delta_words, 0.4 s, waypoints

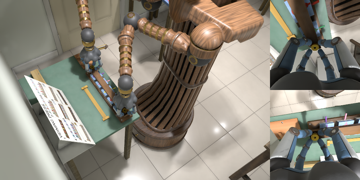R -217 1297 1053, 0 100 0, -31 0 -95, 35, tips 0 -27 179, 28 0 179, 0 27 179, -27 0 179. L 10 1299 728, 1 100 0, 51 0 86, 38, tips 0 28 179, 29 0 179, 0 -29 179, -29 0 179. Camera 1383, 5 83 56, 100 -6 0

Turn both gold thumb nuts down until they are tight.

R left 1 ccw 44 open 1t500500500i500500500m500500500r500500500 L right 0 ccw 45 open 1t500500500i500500500m500500500r500500499
